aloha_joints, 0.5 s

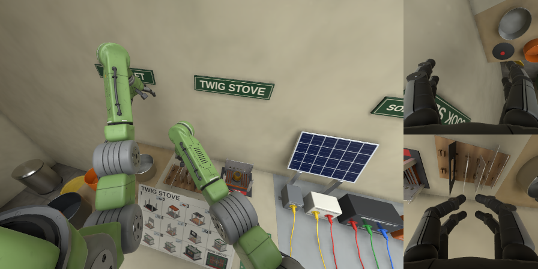R joints -41 25 55 27 25 -109 -23, 579 179 221, 33 7 -94, -13 99 2, 16, tips 18 -16 146, 18 16 146, -18 16 146, -18 -16 147. L joints 20 39 65 32 52 -138 5, 661 413 465, 45 16 -88, -81 48 -32, 126, tips 18 74 147, 18 -74 147, -18 -74 147, -18 74 147. Torso joints 823. Base. Camera 117 18 816, 73 13 -67, 18 -98 0
[0.354, 0.673, 1.143, 0.561, 0.915, -2.405, 0.086, 1.00, 0.018, 0.074, 0.147, 0.018, -0.074, 0.147, -0.018, -0.074, 0.147, -0.018, 0.074, 0.147, -0.714, 0.442, 0.958, 0.468, 0.442, -1.899, -0.401, 0.13, 0.018, -0.016, 0.146, 0.018, 0.016, 0.146, -0.018, 0.016, 0.146, -0.018, -0.016, 0.147, 0.823, 0.000, 0.000, 0.000]

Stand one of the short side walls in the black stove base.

[0.352, 0.671, 1.148, 0.561, 0.917, -2.408, 0.090, 1.00, 0.018, 0.074, 0.147, 0.018, -0.074, 0.147, -0.018, -0.074, 0.147, -0.018, 0.074, 0.147, -0.783, 0.724, 0.600, 0.296, 0.271, -1.697, -0.163, 0.13, 0.018, -0.016, 0.146, 0.018, 0.016, 0.146, -0.018, 0.017, 0.146, -0.018, -0.016, 0.147, 0.823, 0.000, 0.000, 0.000]
